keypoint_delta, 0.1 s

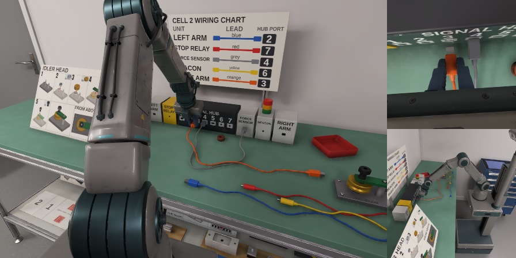R -10 422 868, 16 91 39, 92 0 -38, 16. Base. Camera 468, -1 46 89, 100 2 0

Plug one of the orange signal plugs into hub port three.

R502500506514500493485500506 B500500500
